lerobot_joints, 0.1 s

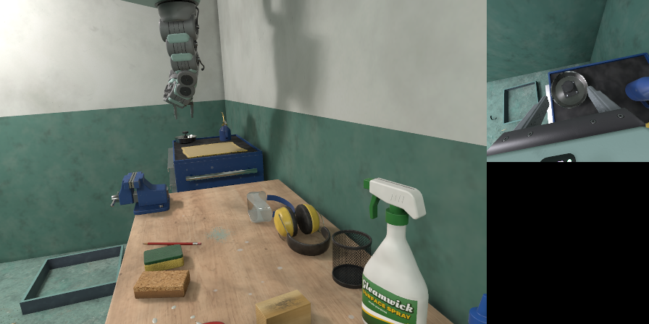R joints -27 13 -19 23 -29 -34 -16, 613 460 264, 35 35 -87, 70 -71 0, 90. Torso joints 501. Base. Camera -989 -925 434, 83 50 -23, 50 -86 -7
{"j1.pos": -26.6, "j2.pos": 12.8, "j3.pos": -19.1, "j4.pos": 23.3, "j5.pos": -29.3, "j6.pos": -34.1, "j7.pos": -15.9, "grip.pos": 81, "t1.pos": 501.0, "forward.pos": 0.0, "left.pos": 0.0, "turn_left.pos": 0.0}

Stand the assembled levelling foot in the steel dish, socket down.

{"done": true}
